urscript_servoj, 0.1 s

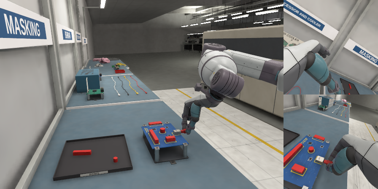R joints 5 104 32 138 71 -112 164, 526 -469 76, 29 -9 -95, -28 -96 0, 3, tips 22 41 153, 24 74 155, 9 55 85. L joints 85 18 -7 125 53 -79 71, 713 39 357, 18 -92 -34, -96 -10 -26, 119, tips 21 14 152, 30 -130 154, 6 -130 154. Torso joints 286. Base. Camera 1048 144 434, -44 -86 -26, -88 47 -3
servoj([0.0817, 1.8142, 0.5638, 2.4126, 1.2368, -1.9515, 2.8572]) # right
rq_move(248) # right
set_thumb([0.022, 0.041, 0.153]) # right
set_index([0.024, 0.074, 0.155]) # right
set_middle([0.009, 0.055, 0.085]) # right
servoj([1.4772, 0.3139, -0.1273, 2.1823, 0.9175, -1.3869, 1.2453]) # left
rq_move(0) # left
set_thumb([0.021, 0.014, 0.152]) # left
set_index([0.030, -0.130, 0.154]) # left
set_middle([0.006, -0.130, 0.154]) # left
set_torso([0.286])
set_base([0.000, 0.000, 0.0000])

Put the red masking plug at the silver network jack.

servoj([0.0776, 1.8208, 0.5641, 2.4021, 1.2353, -1.9423, 2.8536]) # right
rq_move(255) # right
set_thumb([0.023, 0.044, 0.153]) # right
set_index([0.024, 0.071, 0.154]) # right
set_base([0.000, 0.000, -0.0002])
